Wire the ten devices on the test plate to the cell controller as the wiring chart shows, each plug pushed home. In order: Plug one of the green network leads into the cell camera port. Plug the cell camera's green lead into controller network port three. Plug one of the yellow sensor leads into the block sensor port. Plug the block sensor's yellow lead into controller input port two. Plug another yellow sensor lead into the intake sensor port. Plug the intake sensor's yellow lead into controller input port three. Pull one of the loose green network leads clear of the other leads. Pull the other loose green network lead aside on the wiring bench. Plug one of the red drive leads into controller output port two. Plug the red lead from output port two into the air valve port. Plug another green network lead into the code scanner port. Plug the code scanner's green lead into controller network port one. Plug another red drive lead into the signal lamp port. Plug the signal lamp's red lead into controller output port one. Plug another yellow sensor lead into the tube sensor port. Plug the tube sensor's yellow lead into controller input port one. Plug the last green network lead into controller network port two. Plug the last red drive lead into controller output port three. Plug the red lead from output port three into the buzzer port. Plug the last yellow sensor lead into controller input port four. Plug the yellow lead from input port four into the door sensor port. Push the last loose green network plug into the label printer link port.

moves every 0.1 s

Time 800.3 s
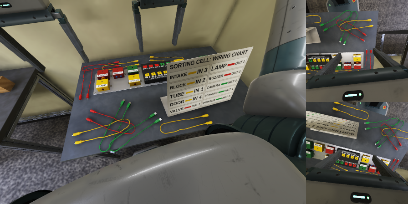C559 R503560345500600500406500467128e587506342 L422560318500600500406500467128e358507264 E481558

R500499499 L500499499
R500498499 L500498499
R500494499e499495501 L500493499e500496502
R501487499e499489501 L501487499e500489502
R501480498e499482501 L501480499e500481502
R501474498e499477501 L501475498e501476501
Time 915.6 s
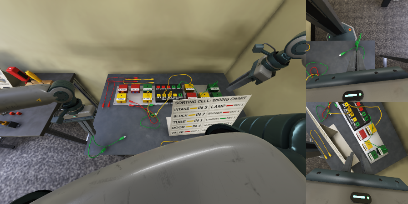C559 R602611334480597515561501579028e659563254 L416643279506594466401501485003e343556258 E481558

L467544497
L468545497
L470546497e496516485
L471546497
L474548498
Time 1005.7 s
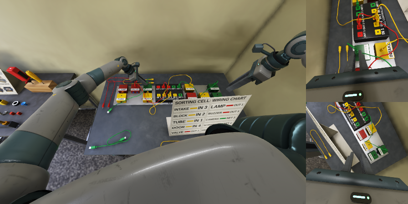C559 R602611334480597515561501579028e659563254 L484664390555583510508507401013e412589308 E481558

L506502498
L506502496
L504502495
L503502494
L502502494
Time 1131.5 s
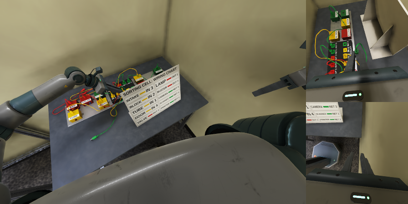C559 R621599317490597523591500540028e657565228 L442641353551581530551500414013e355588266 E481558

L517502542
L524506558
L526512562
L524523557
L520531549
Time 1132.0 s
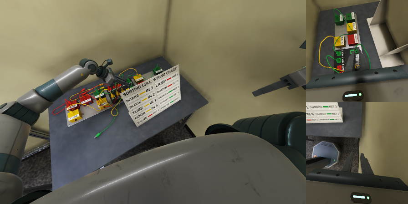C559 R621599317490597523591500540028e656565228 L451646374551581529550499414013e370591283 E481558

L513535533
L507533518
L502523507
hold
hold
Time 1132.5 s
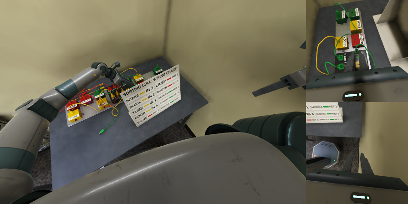C559 R621599317490597523591500540028e656565228 L454658384551581530551500414013e380596288 E481558

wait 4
L499498498
hold
hold
hold
L499500499
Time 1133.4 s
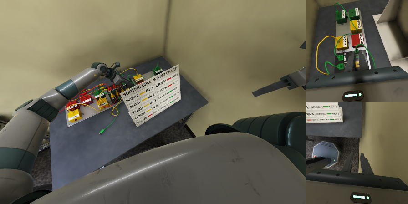C559 R621599317490597523591500540028e656565228 L454658384551581530551500414013e380596288 E481558

L497507499
L495514499
L495519499
L497520499
L499518499
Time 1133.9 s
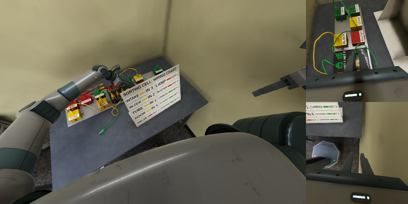C559 R621599317490597523591500540028e657565228 L453664384551581530551500414013e381599288 E481558

L499516499
L499514499
L499515498500500500500
L499513499
L499514499
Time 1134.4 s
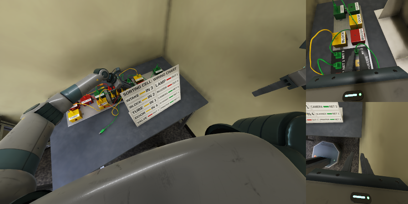C559 R620599317490597523591500540028e656565229 L453667385552579531551500414013e382601288 E481558

L499514499
L499511498499500501500
L499511498
hold
hold
L499506498
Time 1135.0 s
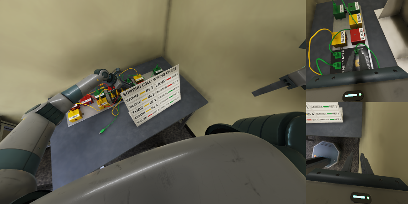C559 R620599318490597523591500540028e656565229 L453668385552579531550500414013e383602288 E481558

L499501498499500502515
L499499498
hold
hold
L499495497
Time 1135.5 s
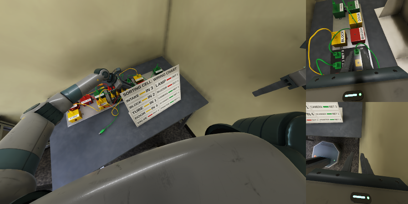C559 R621599317490597523591500540028e657565228 L453668384551581530550500414028e383601287 E481558

L495485496
L490473494
L484458489500499500500
L479450483499497501500
L476447477498493503500
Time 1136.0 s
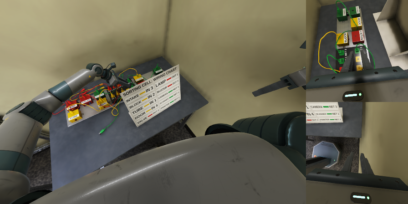C559 R621599317490597523591500540028e657565228 L447654380549581531553500415028e375595284 E481558

L473450470496489505500
L471455465495486506500
L469459460494485507500
L468463456494485507500
L467466453493485506500
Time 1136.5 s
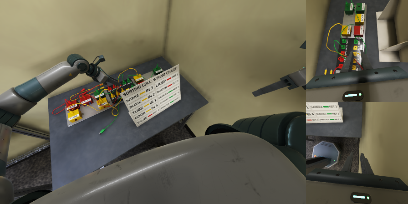C559 R621599317490597523591500540028e657565228 L435636364535587534569501428028e360583276 E481558

L466470451493485506500
L465473449493484506500
L465474449492484506500
L465475448492484505500
L465476448491485505500
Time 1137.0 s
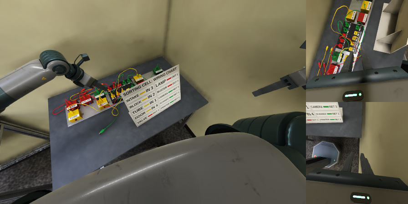C559 R621599317490597523591500540028e657565228 L421624344520593532584501446028e349573264 E481558

L465476447491485504500
L465476447491485504500e481476470
L466476448492486504500e482474469
L470479454494490503500e483479467
L476483462496494501500
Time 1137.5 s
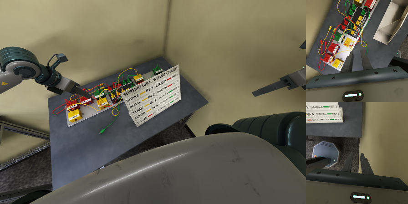C559 R621599317490597523591500540028e657565228 L407615323509596525593501463028e340564250 E481558

L484489476497497500500
hold
hold
hold
L500499498
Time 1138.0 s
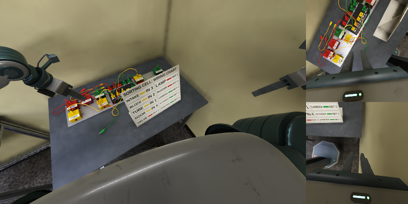C559 R621599317490597523591500540028e657565228 L404613319509597523593500464028e338562245 E481558

hold
B501501496
B504504483
B508508466
B512511451
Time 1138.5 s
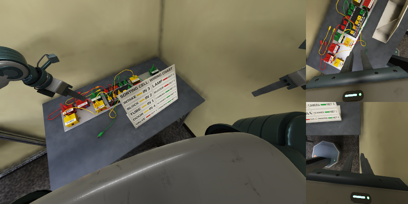C559 R621599318490597523591500540028e657565232 L404613319509597523593500464028e338562242 E481558

B515514441
B517515435
B517515435
B515514440
B512512450
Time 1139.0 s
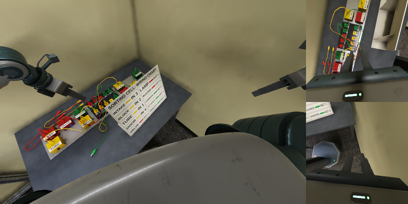C559 R621599317490597523591500540028e658565231 L404613318509597523593500464028e339562241 E481558

B509508464
B505504482
hold
hold
hold
